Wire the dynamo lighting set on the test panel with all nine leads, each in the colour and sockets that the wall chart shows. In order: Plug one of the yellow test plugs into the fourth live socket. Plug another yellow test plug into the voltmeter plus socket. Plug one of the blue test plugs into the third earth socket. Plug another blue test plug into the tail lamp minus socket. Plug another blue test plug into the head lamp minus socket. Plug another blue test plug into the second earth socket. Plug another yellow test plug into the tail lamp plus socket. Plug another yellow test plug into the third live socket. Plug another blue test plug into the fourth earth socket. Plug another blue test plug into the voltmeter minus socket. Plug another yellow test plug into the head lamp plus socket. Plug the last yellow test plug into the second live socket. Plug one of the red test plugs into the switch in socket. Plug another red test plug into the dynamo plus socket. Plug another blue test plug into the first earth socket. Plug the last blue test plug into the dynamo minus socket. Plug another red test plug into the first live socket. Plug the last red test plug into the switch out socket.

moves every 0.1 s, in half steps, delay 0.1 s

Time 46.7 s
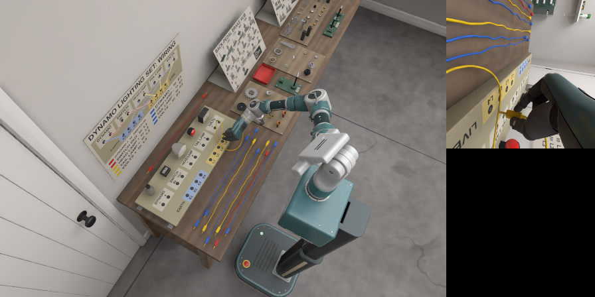C562 R512851455419559505489495401001t516535625i517556626m507545563r490543556l478542551e611773452

Rm500500501r500500501l501500501
hold
Ri501492497m500499502
hold
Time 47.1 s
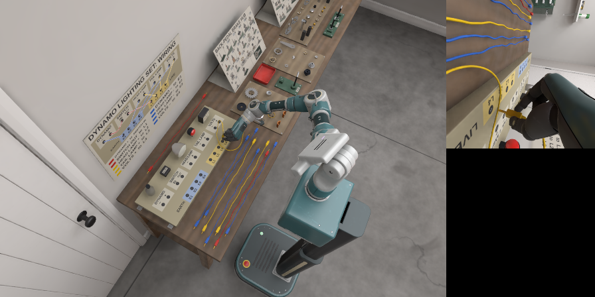C562 R512852455419559505490494401001t517534625i516557626m507545564r490542557l478542552e611774452

hold
hold
hold
R500502496504500503500
R498506497506500503500
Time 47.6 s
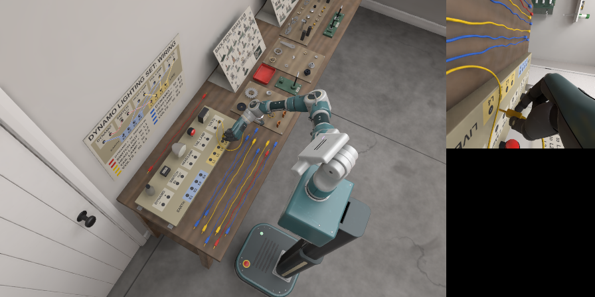C562 R512852455419559505490495401001t517534625i516557626m507544565r490543557l478542552e611774452

R498510497507500505500
R499510498507500505500
R501510497t499507498r500500501l500499501
R503508496
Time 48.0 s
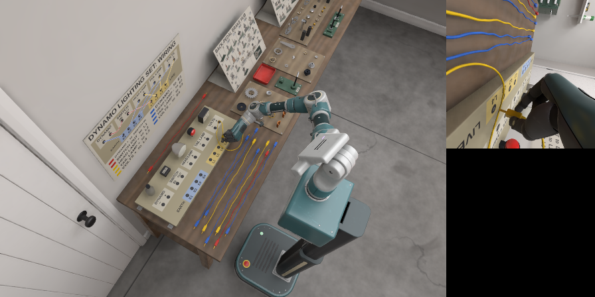C562 R511853455418556508490499401001t517534625i516557626m507544565r490543557l478542552e611775451

R502508495
R500508496
R501506497
R501504497
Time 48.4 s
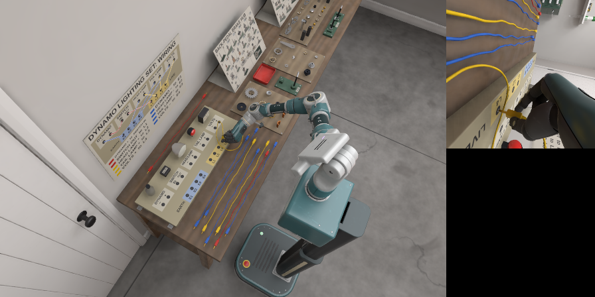C562 R511856455417556508490499401001t516534625i516557626m507544565r490542558l478541553e611776451

hold
hold
hold
hold
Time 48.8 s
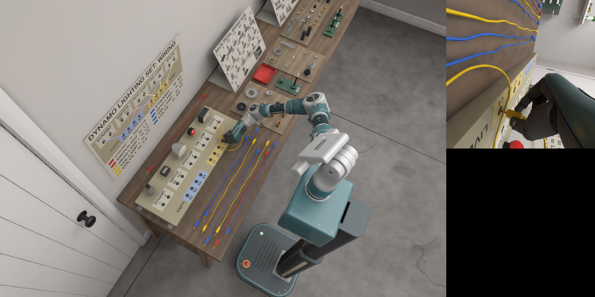C562 R511856455417556508490499401001t516534625i516557626m507544565r490542558l478541553e610777451

R500500500t501509497i502491497
R501502502t501514496i502486495
R501506502t502517494i503483493m500501499r500500499l501501499
R503512501t501517494
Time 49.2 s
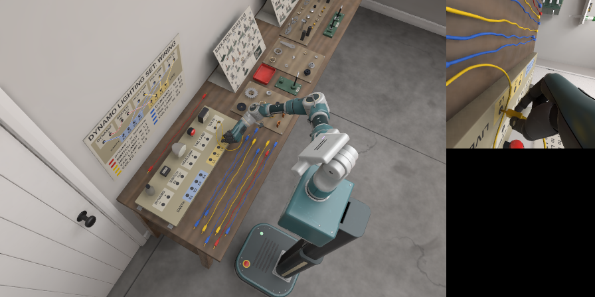C562 R511857455417556508490499401001t516535624i516557626m507544565r490542558l478541553e610777451

R503516501t502520493i504479491m500501498r500501498
R501520502t502523491i504476489l500500499
R500524504t503526489i505473487
R500524504t504529487i506470484
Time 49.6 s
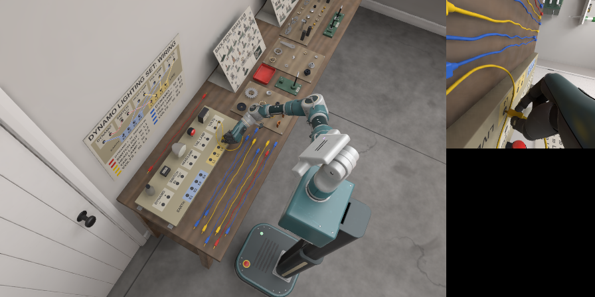C562 R511859456417555508490499401000t515536624i516557626m507545563r490543556l478542551e609779450

R501526506t506531485i507466481
R498522508t509532485i507464480
R502520508t508532484i508465480
R504520507
